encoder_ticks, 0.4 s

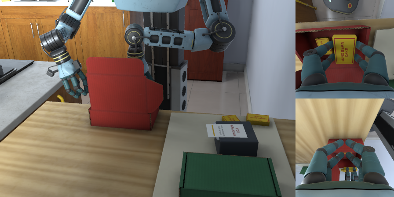R joints 26 25 -35 91 55 -91 -160, 451 -109 102, -10 36 -93, -97 -25 0, 3, tips 18 -10 131, 19 9 131, -19 10 131, -19 -9 131. L joints 32 31 -61 111 43 -99 -16, 367 95 104, -1 1 -100, -18 98 1, 45, tips 18 30 131, 19 -31 131, -19 -31 131, -19 30 131. Torso joints 867. Base. Camera 1336 633 616, -80 -41 -44, -44 90 -3
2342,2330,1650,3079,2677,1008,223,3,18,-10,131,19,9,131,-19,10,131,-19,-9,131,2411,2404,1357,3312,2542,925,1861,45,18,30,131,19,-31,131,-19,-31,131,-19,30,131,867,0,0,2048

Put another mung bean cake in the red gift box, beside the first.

2341,2330,1650,3079,2678,1008,222,3,18,-10,131,19,10,131,-19,10,131,-19,-9,131,2408,2359,1342,3185,2508,1001,1846,30,18,20,129,19,-15,127,-19,-15,127,-19,14,127,867,0,0,2048
